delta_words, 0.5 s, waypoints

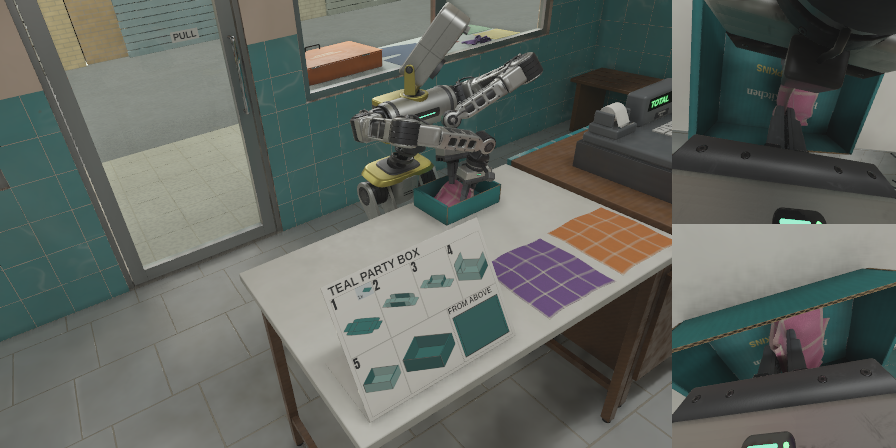R 356 856 1439, -22 98 4, -85 -17 -51, 9. L 327 818 1504, 0 95 -30, -85 -16 -50, 2. Base. Camera 1732, -6 54 84, 99 10 0

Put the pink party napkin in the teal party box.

R right 4 down 6 away 2 tipaway 0 close 9 L right 4 down 6 away 4 tipaway 0 close 2 B500500500
